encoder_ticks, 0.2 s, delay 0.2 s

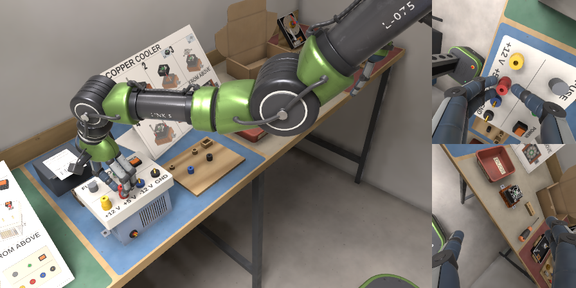R joints -14 -3 117 20 -113 31, 491 -79 217, 57 14 -81, 80 -30 51, 126, tips 0 -75 146, 12 74 147, -12 74 147. L joints 41 35 55 6 -63 166, 539 616 145, -20 -12 -97, 85 47 -23, 22, tips 0 20 145, 12 -19 146, -12 -19 147. Torso joints 826. Base. Camera -64 722 703, 66 -41 -63, -57 -82 -7
1884,2017,3374,2275,768,2404,126,0,-75,146,12,74,147,-12,74,147,2518,2441,2673,2121,1327,3940,22,0,20,145,12,-19,146,-12,-19,147,826,0,0,2048

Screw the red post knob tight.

1884,2017,3374,2275,768,2404,126,0,-75,146,12,74,147,-12,74,147,2517,2442,2672,2118,1328,3943,14,0,16,145,12,-14,146,-12,-14,147,826,0,0,2048
